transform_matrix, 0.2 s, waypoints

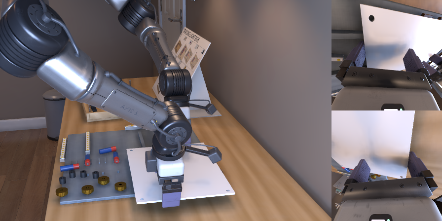R 299 -401 50, 0 34 -94, 0 -94 -34, 94. L 371 -188 49, 0 -33 -94, 0 -94 33, 94. Base. Camera 163 -1299 521, 14 94 -31, 99 -16 -3
right matrix: 1.000 0.003 -0.003 0.299 0.004 -0.942 0.336 -0.401 -0.002 -0.336 -0.942 0.050; gripper: 0.094
left matrix: 1.000 0.002 0.002 0.371 0.003 -0.943 -0.334 -0.188 0.001 0.334 -0.943 0.049; gripper: 0.094
base: 0.000 0.000 0.000

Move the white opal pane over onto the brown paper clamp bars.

right matrix: 1.000 0.009 -0.002 0.300 0.009 -0.940 0.341 -0.399 0.001 -0.341 -0.940 0.050
left matrix: 1.000 0.006 0.001 0.370 0.006 -0.939 -0.343 -0.191 -0.001 0.343 -0.939 0.050
base: 0.000 0.000 -0.001
